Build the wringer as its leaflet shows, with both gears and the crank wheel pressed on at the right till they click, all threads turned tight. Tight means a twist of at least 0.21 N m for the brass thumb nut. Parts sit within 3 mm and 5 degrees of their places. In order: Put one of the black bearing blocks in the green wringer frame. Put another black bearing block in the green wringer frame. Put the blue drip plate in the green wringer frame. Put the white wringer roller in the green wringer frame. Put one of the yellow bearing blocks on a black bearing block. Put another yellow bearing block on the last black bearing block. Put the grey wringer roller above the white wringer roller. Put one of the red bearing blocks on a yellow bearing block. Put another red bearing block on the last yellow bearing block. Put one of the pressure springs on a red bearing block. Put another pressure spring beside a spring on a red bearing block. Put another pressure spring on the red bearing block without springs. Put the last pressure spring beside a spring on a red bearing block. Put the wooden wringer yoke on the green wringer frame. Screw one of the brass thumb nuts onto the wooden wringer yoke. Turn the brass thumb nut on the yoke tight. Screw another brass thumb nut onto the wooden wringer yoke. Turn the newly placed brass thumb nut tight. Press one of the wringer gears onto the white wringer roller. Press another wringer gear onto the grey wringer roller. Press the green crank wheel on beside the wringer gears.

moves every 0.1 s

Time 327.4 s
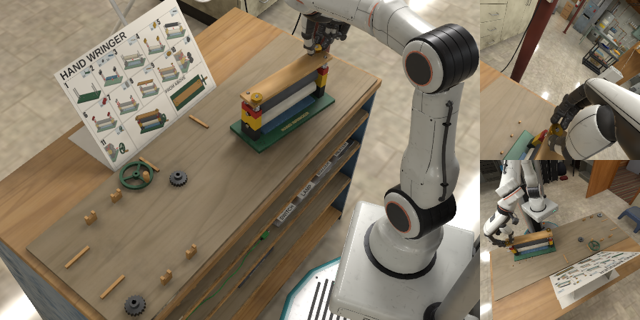C550 R563740552500600501569499572020t522546676i535587678m509587677r485561579l469560572e593653438

R502500498498542499500
R503500497498538499500t506516496m500490497
R501501498498532499500t502517494i497488496m500493497
R501500498498524499500
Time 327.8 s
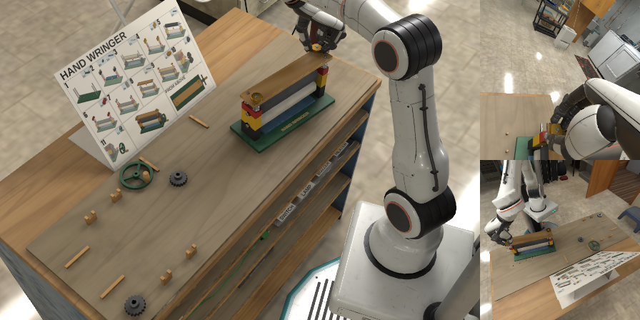C550 R563740552500600502599499515019t526546676i535586678m509586677r485561579l469560572e583660453

R501500498498515500500t499515495i497490497m500495498
R501500498499505500500t500506499i499496499m500498500
R501500498499494500500t500500501i500501500m500501500
R501499498499483500500t500499500i500501500m500501500
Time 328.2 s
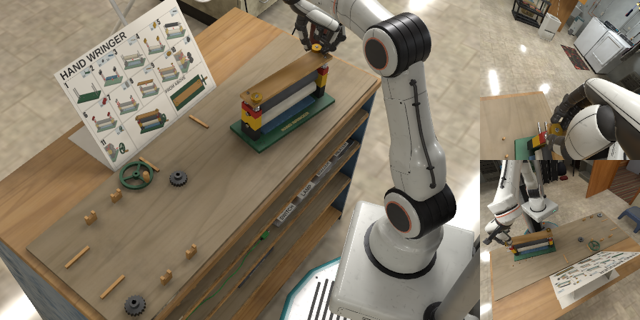C550 R563740552501600501600499506021t526545677i535587678m509586677r485561579l469560572e581662456

R501498498499474500500t500499500i500502500m500502500
R501497498500467500500t499498500i500502500m500503500
R501496498500461501500t499497500i500504500m500504500
R501496498500458501500i500503500m500503500
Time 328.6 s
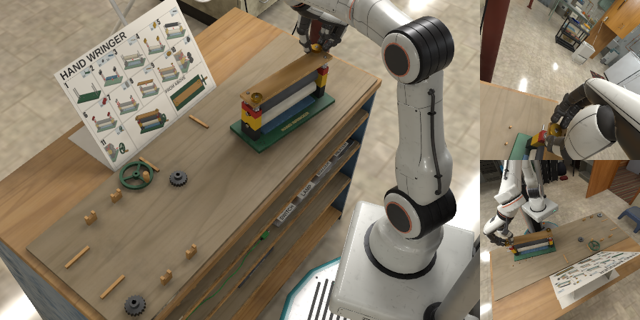C550 R563740552501600499586500551027t526542677i535590678m509590677r485561579l469560572e589656444

R500497498501458501500t499498500i500503500r500499501l500499501
R500499498501458501500t497499500r500500505l501497504
R500499498501458502500t496500500i499501500m500501501r501498505l501496506
R500498499502462502500t497500500r501498510l501498507
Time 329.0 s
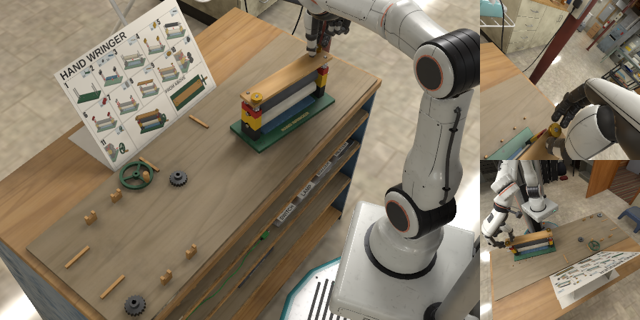C550 R563740552502600498539501592031t524540677i535593678m509592677r486560584l469557576e598651430

R500498499502467502500t498500500m500501501r500499506
R500499499501471502500m500501500r499500505l501500503
R500498500501474501500r499500503l501500502
R500498500502477501500r500500503l500500502
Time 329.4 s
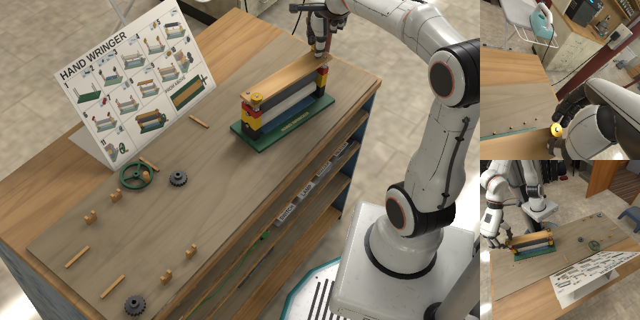C550 R563740552502600498498502600032t522540677i534593678m509593678r486558590l470556581e602651425

R500498500502478502500l500500503
R501499500501478502500r500499502
R501499500501478501500
R500499500501478501500
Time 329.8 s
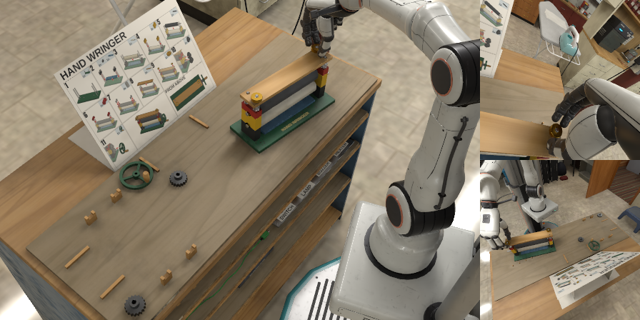C550 R563740552502600500461501592032t522540677i534593678m509593678r486557593l469556584e602651426

R500498500500478501500
R501499501500476501500
R500499501501474501500
R500499500500472502500
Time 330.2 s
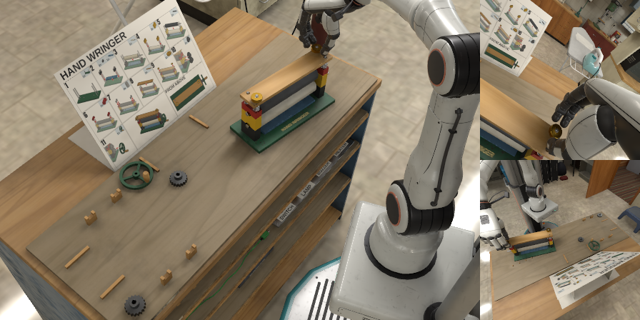C550 R563740552502600500431501572032t522540677i534593678m509593678r486557594l469556584e602651432

R500499500500469501500
R500500501500466501500
R500500500499463501500
R500502500499460501500
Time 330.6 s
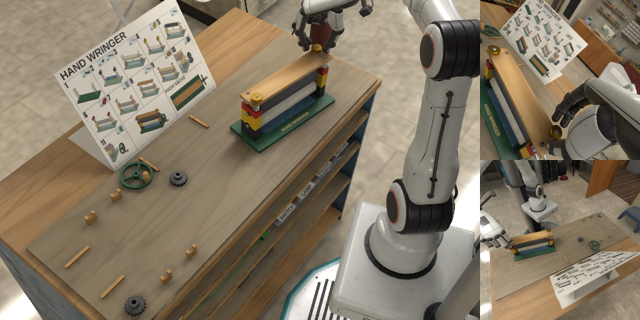C550 R563740552501600501404501529032t522540677i534593678m509593678r486557594l469556584e602655446

R500503501499460501500t499504500i500496500m500496500
R500503501499465500500t499505500i500495500m500491500
R500502500499471500500t500505500i500495500m500495500
R499501500499480500500t500500499i500495500m500495500
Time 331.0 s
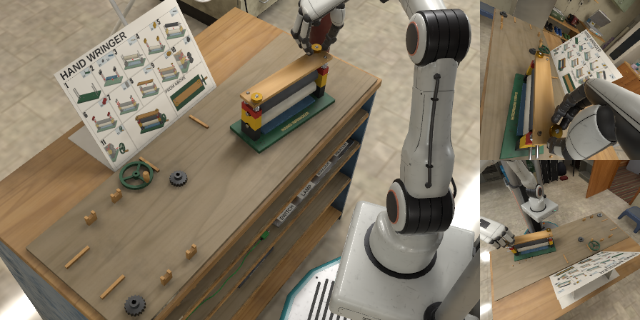C550 R563740552501600501403501476024t522542677i534588678m509587678r486557594l469556584e601662462

R499501500499488500500i500495500m500500499
Rt500512497i499496499m500495498r500500499
Rt502527493i498492497m500490496r500500496l501500497
R500501499500499500500t503539487i497486494m499484493l501501496
